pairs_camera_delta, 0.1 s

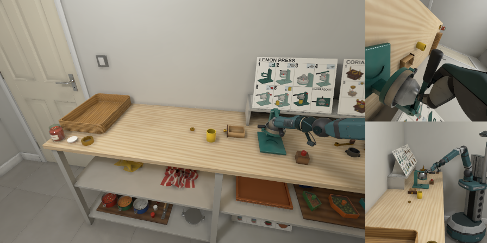R 477 -6 1008, 21 -17 96, -98 -8 20, 3, tips 15 33 124, 16 57 125, 7 45 63. Base. Camera 725, -3 -85 -53

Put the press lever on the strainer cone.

position x=+1 y=+4 z=+2 rotation rx=-0.1 ry=+0.2 rz=+0.7 grip=-3 thumb thumb_x=+3 thumb_y=+27 thumb_z=-12 index index_x=+5 index_y=-27 index_z=-13 middle middle_x=+0 middle_y=+0 middle_z=+0 | base forward=+0 left=+0 turn_left=+0.0
